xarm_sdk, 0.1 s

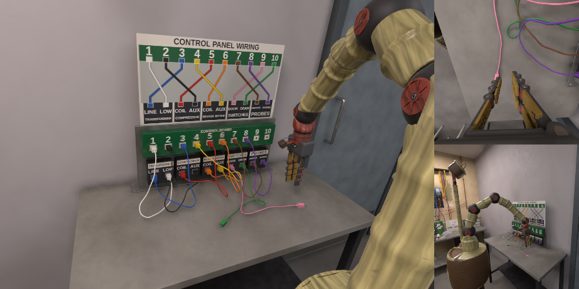R 612 -198 117, 2 -7 -100, 99 11 1, 25. Base. Camera -116 371 612, 87 -28 -40, -27 -96 8
arm.set_servo_cartesian([611.5, -198.5, 117.0, 179.5, 4.2, 96.6])
arm.set_gripper_position(162)
base.move(0.0, 0.0, 0.0)

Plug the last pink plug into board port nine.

arm.set_servo_cartesian([587.4, -215.7, 88.3, 179.6, 4.1, 84.1])
arm.set_gripper_position(161)
base.move(-0.1, 0.0, 0.0)
